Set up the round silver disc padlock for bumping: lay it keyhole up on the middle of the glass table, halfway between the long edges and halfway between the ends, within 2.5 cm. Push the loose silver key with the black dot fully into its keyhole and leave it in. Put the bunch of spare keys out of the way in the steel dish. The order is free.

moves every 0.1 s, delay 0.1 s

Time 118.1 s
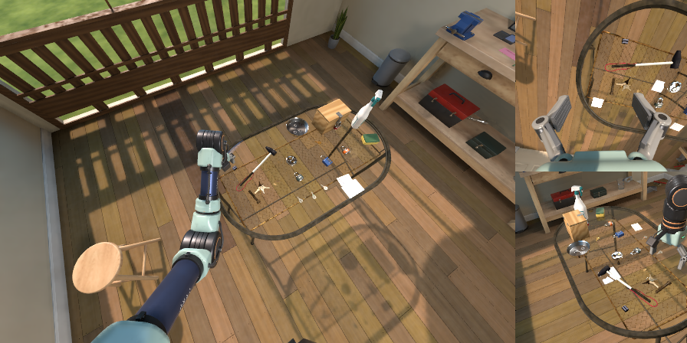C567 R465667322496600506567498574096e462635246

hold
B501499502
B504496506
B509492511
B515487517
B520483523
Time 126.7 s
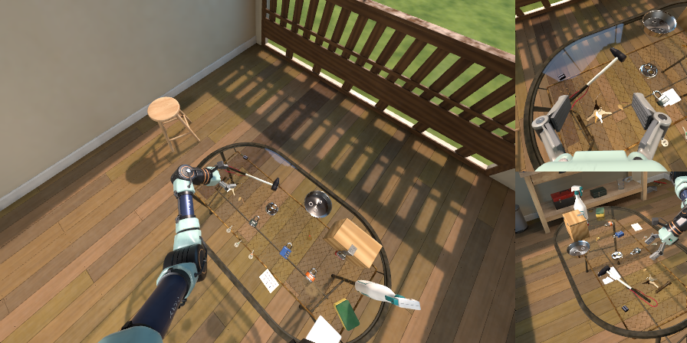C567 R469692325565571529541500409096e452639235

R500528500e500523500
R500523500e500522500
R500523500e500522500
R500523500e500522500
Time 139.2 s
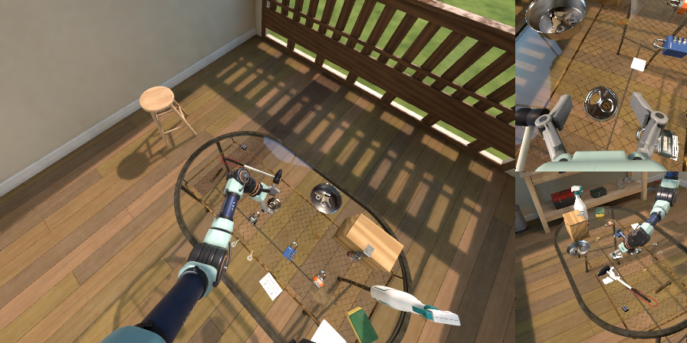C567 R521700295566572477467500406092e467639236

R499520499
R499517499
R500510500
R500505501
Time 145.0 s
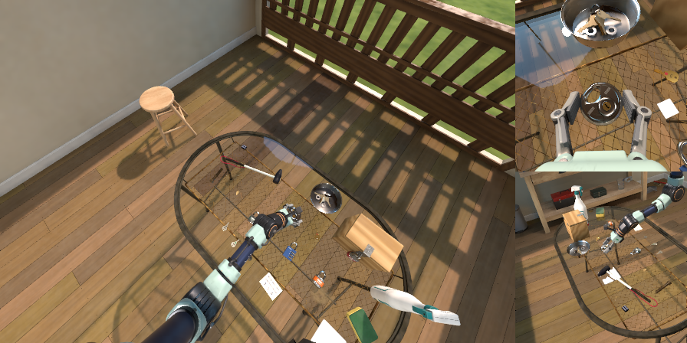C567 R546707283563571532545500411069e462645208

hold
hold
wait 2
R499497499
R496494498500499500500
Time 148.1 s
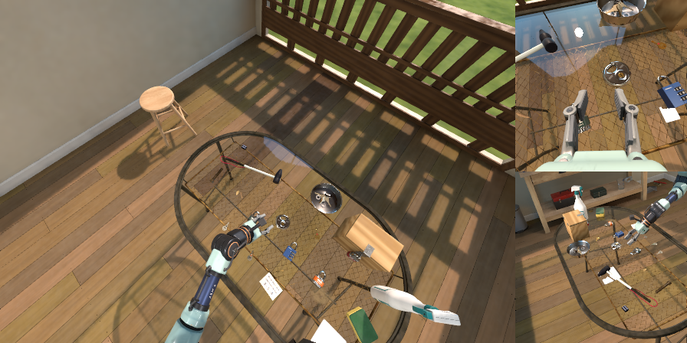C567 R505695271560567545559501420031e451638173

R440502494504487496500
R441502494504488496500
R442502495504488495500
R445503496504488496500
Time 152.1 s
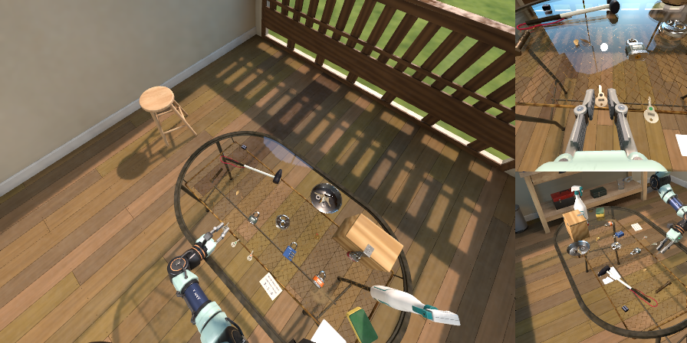C567 R463707266551556566579500439021e485638185

R503488500501503503500
R506485501503508506500
R511484501507514510500
R515485502510520514500
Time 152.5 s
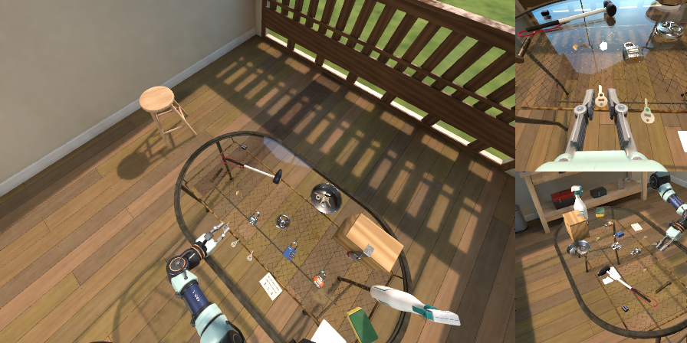C567 R464702266552557563574506433021e485637182

R520487502513525517500
R521488502515528519500
R521489502516529519500
R521490502515529517500
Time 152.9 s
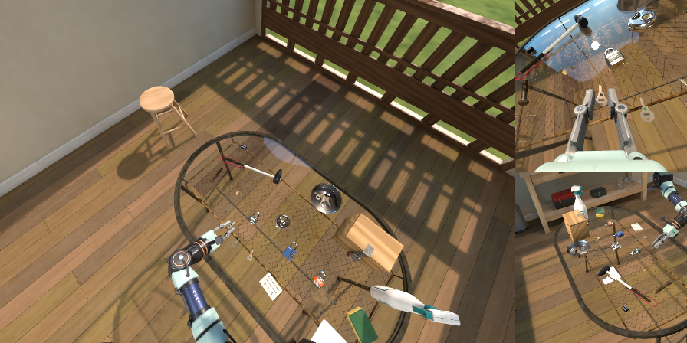C567 R471698267558560555547532417021e481637177

R521490502516529517500
R521491502517529516500
R521492501517529515500
R520492502517530514500
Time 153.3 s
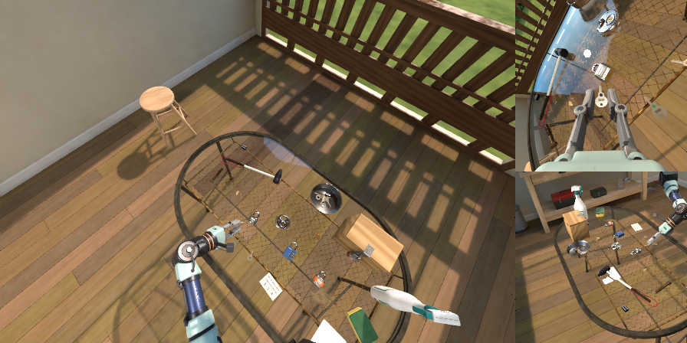C567 R480694268563564545500557418021e474637174

R520493502517530513500
R520494502517530513500
R520494502518530512500
R521494502519531512500
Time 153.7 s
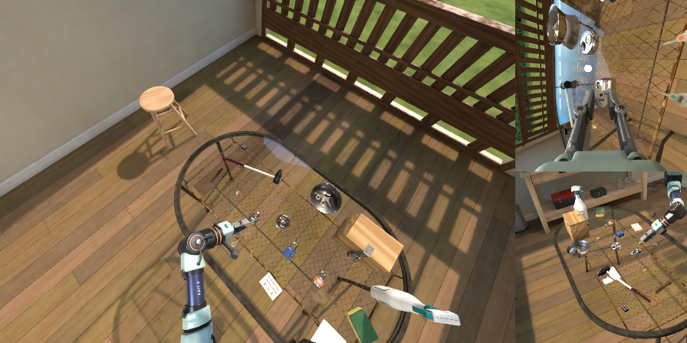C567 R490690268566568532452570448021e464639176

R520496502518531511500
R520497501518532510500
R520498502518532509500
R521498502518532508500
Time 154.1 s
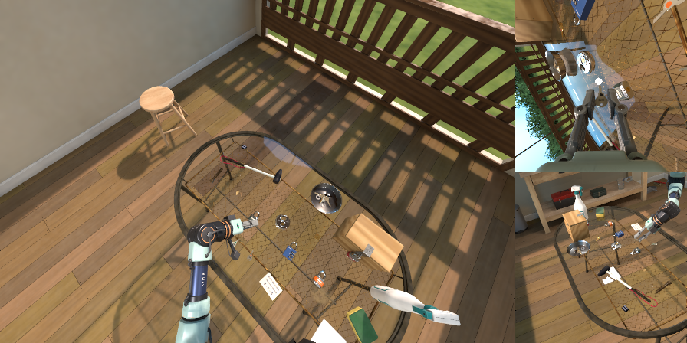C567 R498689269566572520427568494021e459641182

R521499502518531507500
R520500502518531507500
R519501501518531506500
R519501502518532505500
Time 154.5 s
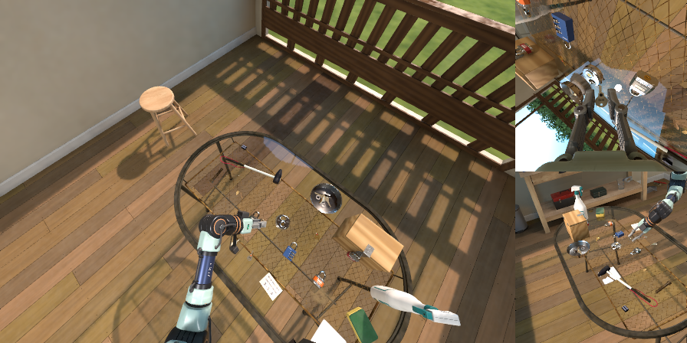C567 R507689270565576510429555544021e457643190

R519501502517532504500
R520502502518533504500
R520503502518532504500
R519503502518532503500
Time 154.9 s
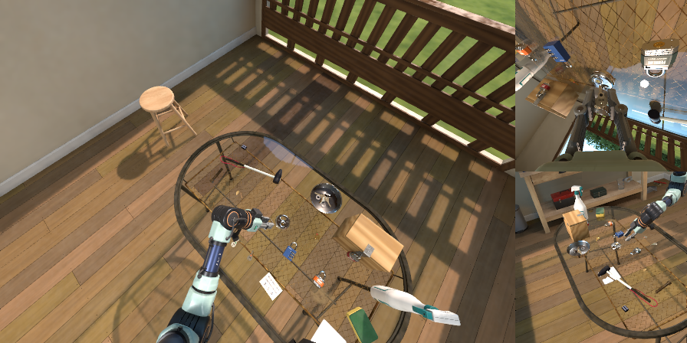C567 R514689271563578501452537579021e457644196

R519503502518533502500
R519504502517532502500
R517505502515529501500
R514506501512523501500
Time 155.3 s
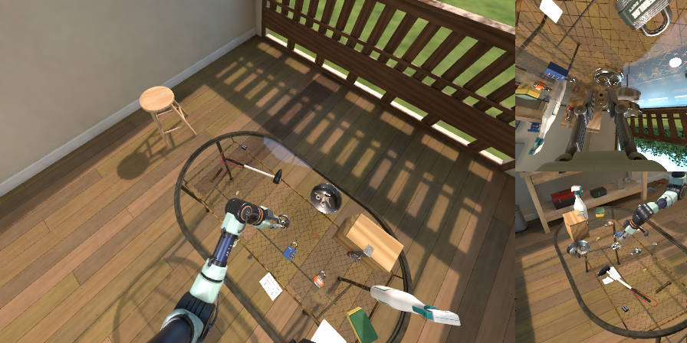C567 R522691271558581493493513599021e459645205

R509508501509516501500
R505509500505509500500
R501507500502504500500
R500505500
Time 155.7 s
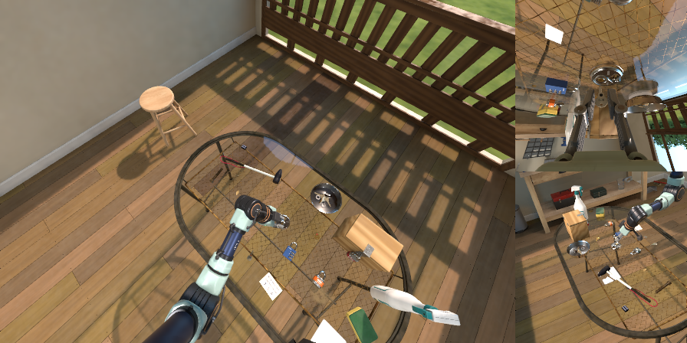C567 R526694272555583490518500598021e461645209

hold
hold
hold
R499500500500499500493
R499502500
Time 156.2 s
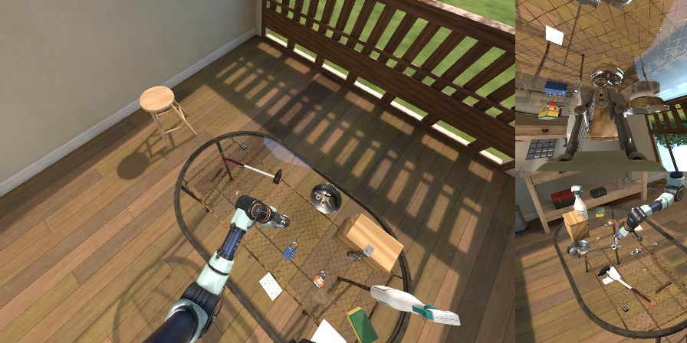C567 R526695272555583490519499598021e461645209

R499503500500500500500
R500502500
R500501500
hold
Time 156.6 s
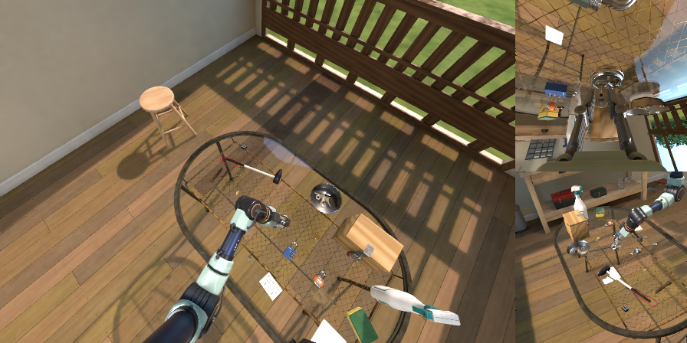C567 R526696272555583490519499598021e461645209

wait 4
R501501500
hold
R501501501
hold
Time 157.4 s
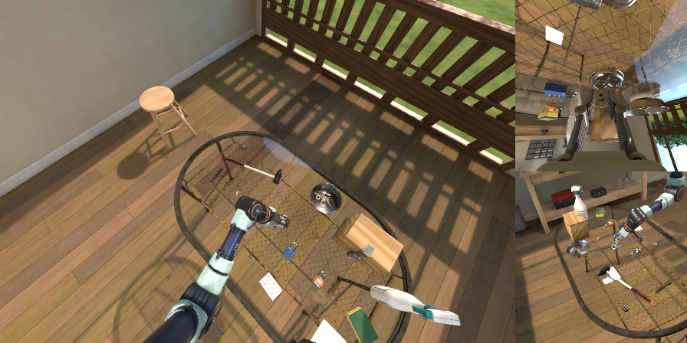C567 R526697272555583490519499598021e461645209

R500501500
R500500499
hold
hold
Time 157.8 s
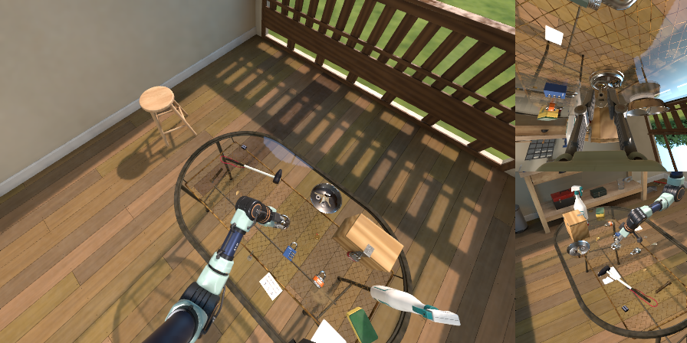C567 R526697272555583490519499598021e461645209

R499501500
R500501501
hold
hold
R501500500
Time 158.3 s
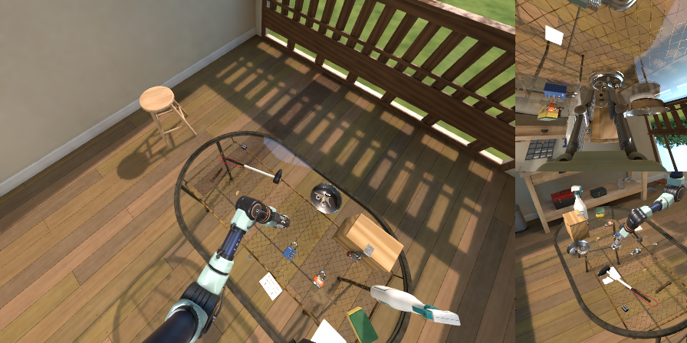C567 R526697272555583490519499598021e461645209

hold
hold
R500501499
hold
hold
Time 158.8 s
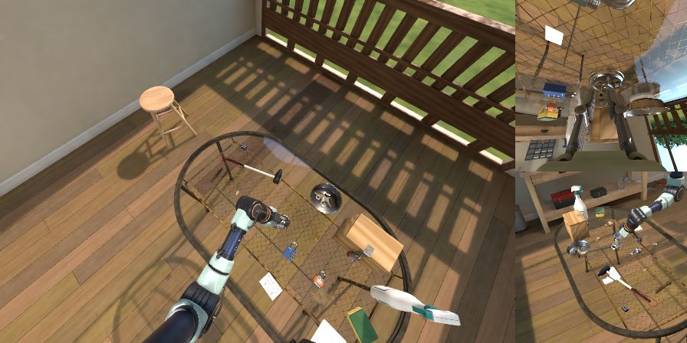C567 R527697272555583490519499598021e461645209

R499500499
hold
hold
hold
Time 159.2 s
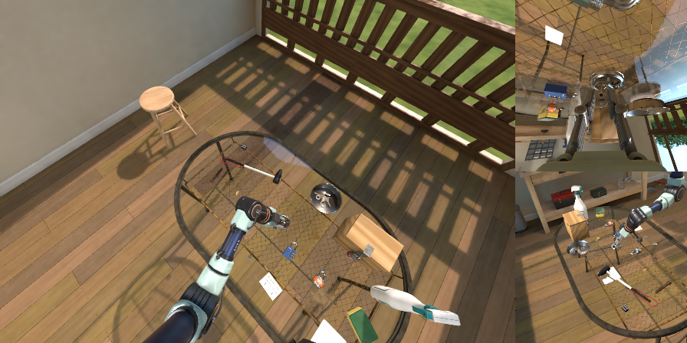C567 R526697272555583490519499598021e461645209

hold
R500501500
R500504500
R500506500
R500507500
R500505500
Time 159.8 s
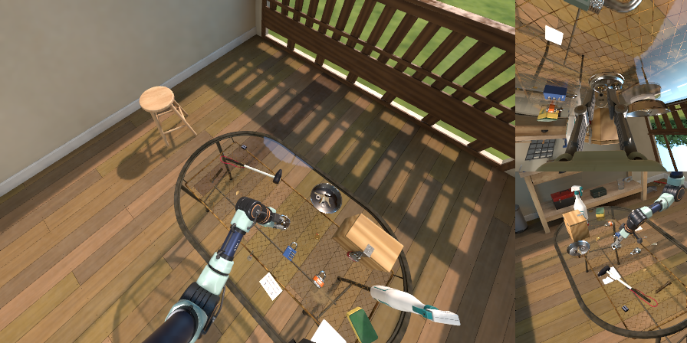C567 R526699272555583490519500598021e461645209

R500503500
R500503500
R500504500
R500504500
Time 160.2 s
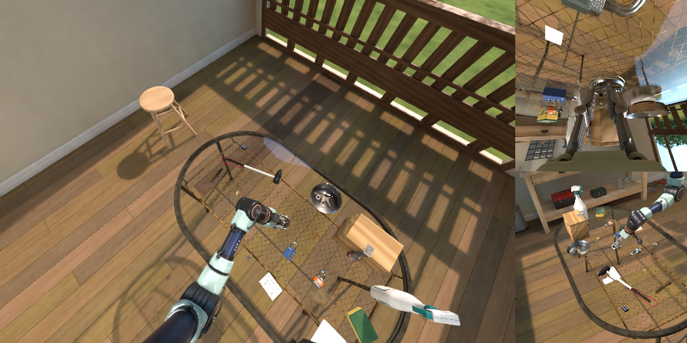C567 R526700272555583490519499598021e461645209

R500504500
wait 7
R500503499
hold
hold
hold
hold
hold
hold
R500504499
hold
hold
hold
hold
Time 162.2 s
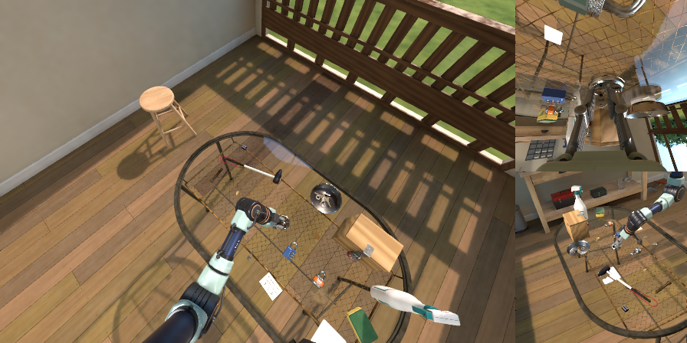C567 R526700272556583490519499598021e461645209

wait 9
R499504499
R499505499
hold
hold
hold
R499504499
R499505499
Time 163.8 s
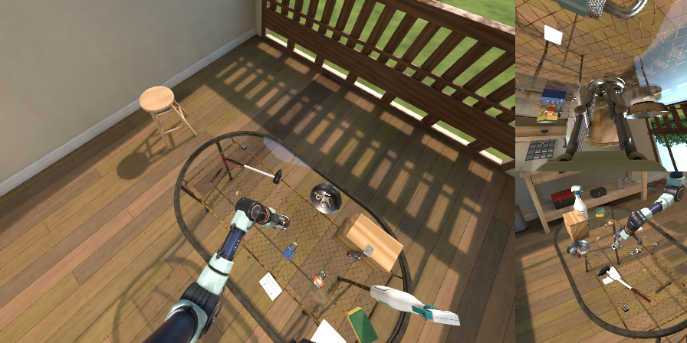C567 R526701272556583490519499598021e461645209

hold
hold
hold
R499500500500500500529
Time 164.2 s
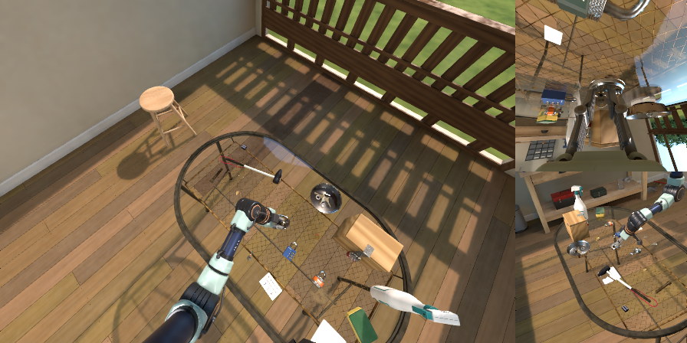C567 R526701272556583490519499598021e461645209

hold
R500500500
hold
hold
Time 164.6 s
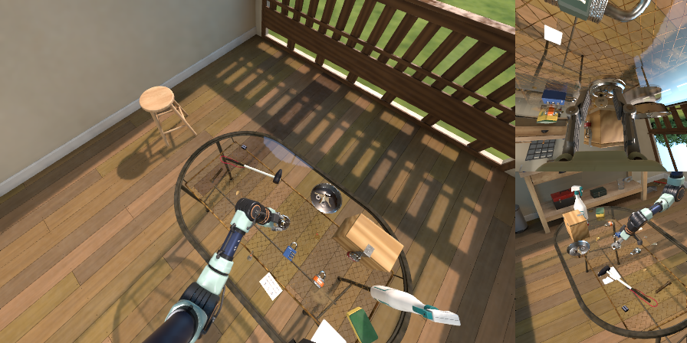C567 R526701272556582490519499598047e461645209

hold
R499499500
R498498500500500501500
R495494500
R492487500500500500500
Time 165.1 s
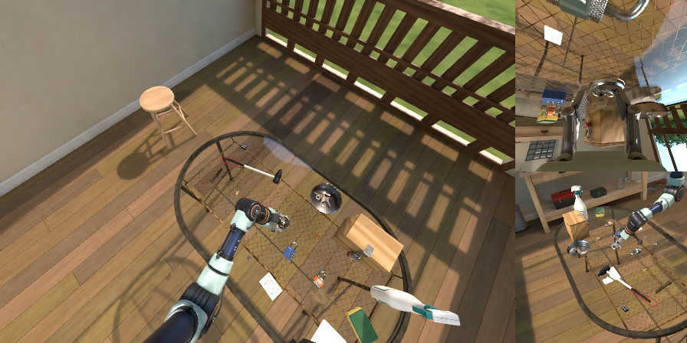C567 R526700272555583490519499598050e461645208

R488478502499500498540
R485470503499500495540
R484465504499500493540
R482462503498500492539
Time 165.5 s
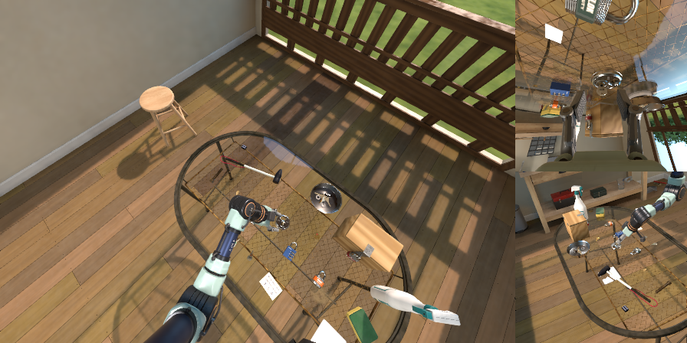C567 R520690273559580490519499598063e460645206

R485468503498501492500
R489477503498501494500
R494487501499501496500
hold
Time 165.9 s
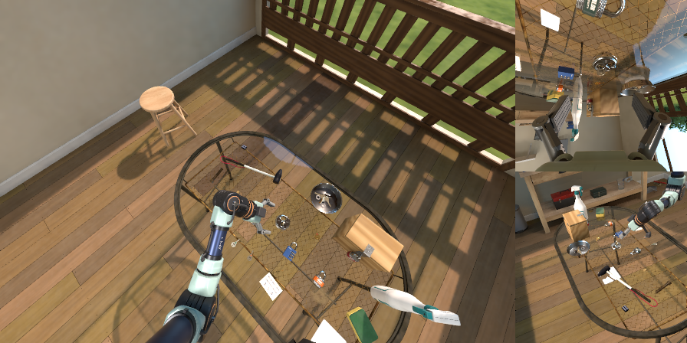C567 R515679274566574488519499598096e460645206

hold
R501500500
hold
hold
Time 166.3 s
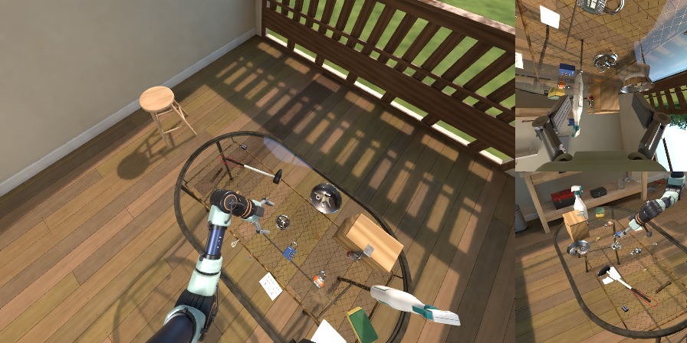C567 R514678274567574488519499598096e460645206

hold
hold
hold
hold
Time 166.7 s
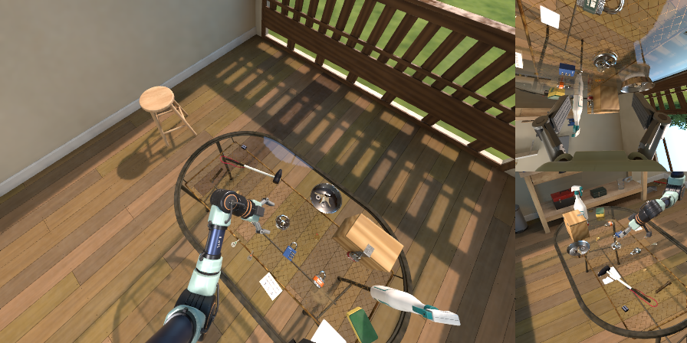C567 R515678274567574488519499598096e460645206

hold
hold
hold
hold
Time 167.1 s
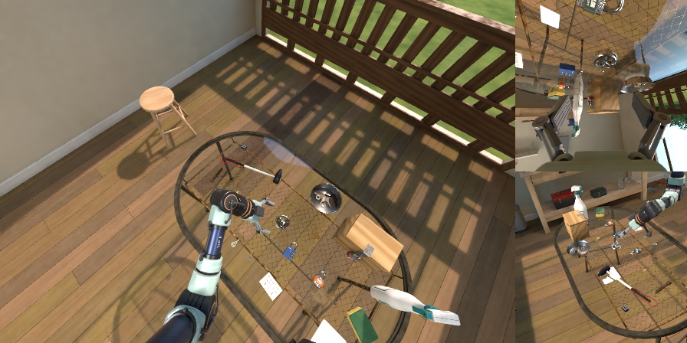C567 R515678274567574488519499598096e460645206

done
